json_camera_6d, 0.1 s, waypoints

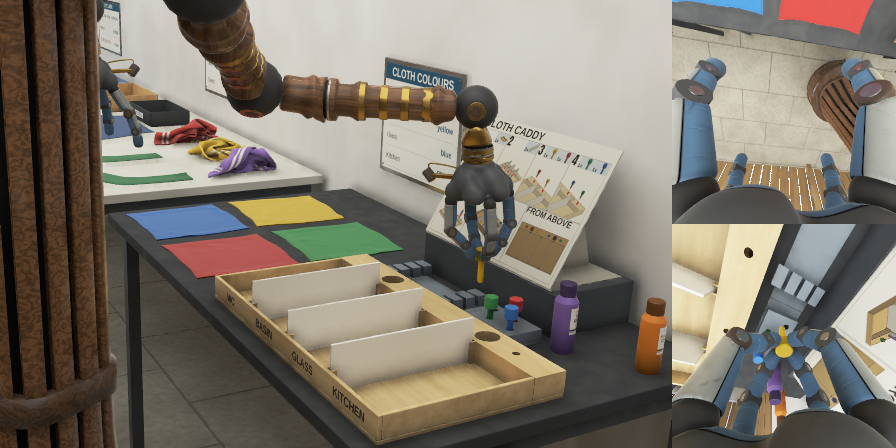R 285 50 1774, 9 95 31, 98 -14 15, 20, tips 0 -20 178, 20 0 178, 0 20 179, -20 0 178. L -545 -193 2011, -3 96 28, 99 7 -13, 195, tips 0 110 179, 110 0 179, 0 -110 179, -110 0 179. Base. Camera 1521, 3 -96 -29
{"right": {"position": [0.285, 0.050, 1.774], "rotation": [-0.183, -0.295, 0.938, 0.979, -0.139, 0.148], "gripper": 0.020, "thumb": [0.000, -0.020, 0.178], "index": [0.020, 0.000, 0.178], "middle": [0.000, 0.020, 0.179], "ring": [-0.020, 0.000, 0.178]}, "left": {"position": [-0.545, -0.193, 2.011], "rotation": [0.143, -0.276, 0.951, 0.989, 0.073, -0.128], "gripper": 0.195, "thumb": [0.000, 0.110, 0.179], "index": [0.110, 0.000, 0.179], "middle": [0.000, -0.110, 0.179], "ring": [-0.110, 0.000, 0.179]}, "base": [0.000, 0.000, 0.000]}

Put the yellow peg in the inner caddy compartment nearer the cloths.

{"right": {"position": [0.259, 0.052, 1.780], "rotation": [-0.180, -0.293, 0.939, 0.980, -0.133, 0.147], "gripper": 0.005, "thumb": [0.000, -0.006, 0.171], "index": [-0.001, 0.000, 0.166], "middle": [0.000, -0.002, 0.166], "ring": [0.000, 0.000, 0.166]}, "left": {"position": [-0.545, -0.193, 2.011], "rotation": [0.144, -0.280, 0.949, 0.989, 0.069, -0.129], "gripper": 0.195, "thumb": [0.000, 0.110, 0.179], "index": [0.110, 0.000, 0.179], "middle": [0.000, -0.110, 0.179], "ring": [-0.110, 0.000, 0.179]}, "base": [0.000, 0.000, 0.000]}
